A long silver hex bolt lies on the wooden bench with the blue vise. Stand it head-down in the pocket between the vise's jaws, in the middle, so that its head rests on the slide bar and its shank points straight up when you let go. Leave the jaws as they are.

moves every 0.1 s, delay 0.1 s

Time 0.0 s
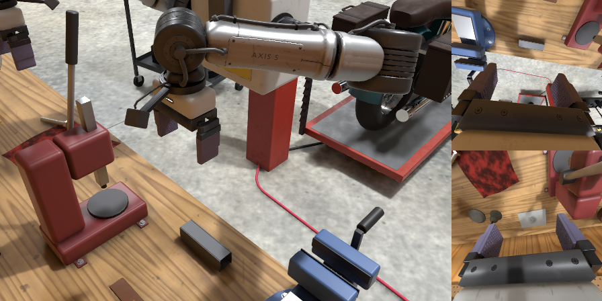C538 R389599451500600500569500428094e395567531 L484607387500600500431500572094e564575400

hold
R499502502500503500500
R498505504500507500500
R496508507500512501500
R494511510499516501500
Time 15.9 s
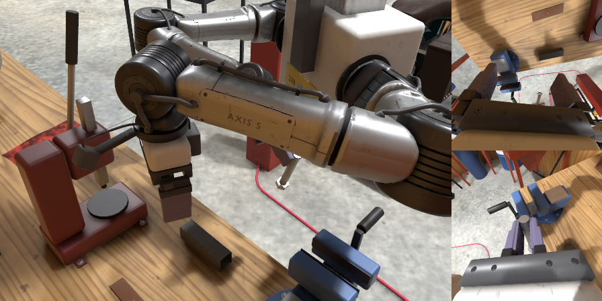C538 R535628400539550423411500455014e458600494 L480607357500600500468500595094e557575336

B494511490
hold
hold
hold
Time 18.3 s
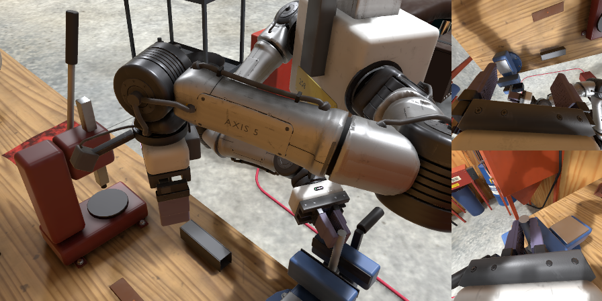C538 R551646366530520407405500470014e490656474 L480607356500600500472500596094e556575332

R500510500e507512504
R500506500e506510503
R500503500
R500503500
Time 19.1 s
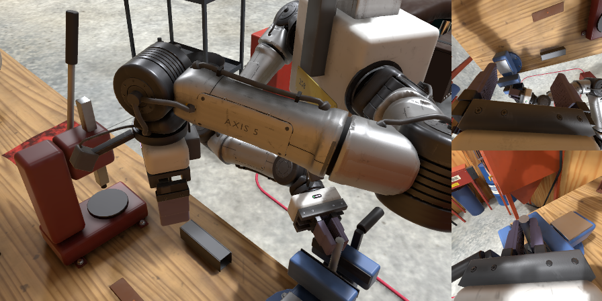C538 R551650367530520407405500469014e494662476 L480607356500600500472500596094e556575332

hold
hold
hold
hold
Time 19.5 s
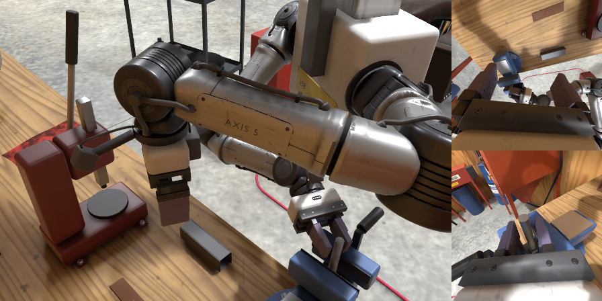C538 R551651366530520407405501469033e494662476 L480607356500600500472500596094e556575332

R499499502500500500540
R497497511500500500540
R493495521500500500540
R488490532500500500540
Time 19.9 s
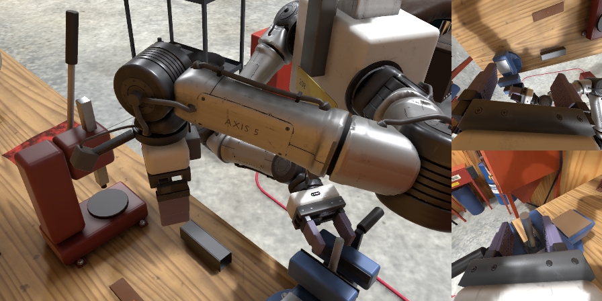C538 R550650369530520407405501469056e493663477 L480607356500600500472500596094e556575332

R486482539500500500534e478497527
R486475541e475491526
R487471539e476488523
R490473531e480487517
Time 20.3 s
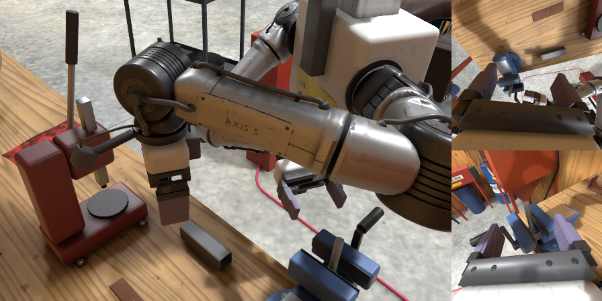C538 R545641386530520407405501470092e485662488 L480607356500600500472500596094e556575332

R493478522e486488510
R496487511e492493505
Re498497501
hold
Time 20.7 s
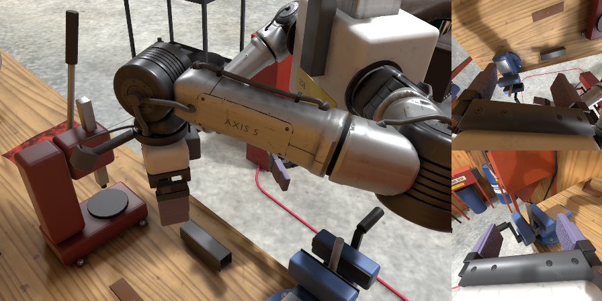C538 R542634395530520407405501469094e478657494 L480607356500600500472500596094e556575332

hold
hold
hold
hold
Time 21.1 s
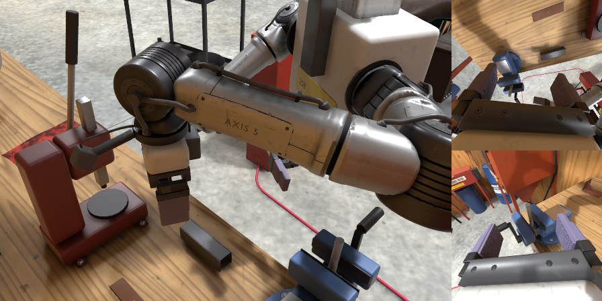C538 R542634394530520407405501469094e478657494 L480607356500600500472500596094e556575332

hold
hold
hold
hold
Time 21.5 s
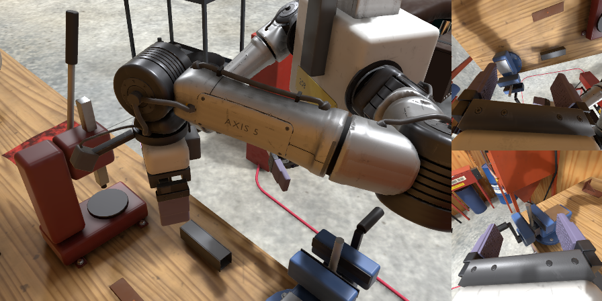C538 R542634394530520407405501469094e478657494 L480607356500600500472500596094e556575332

done
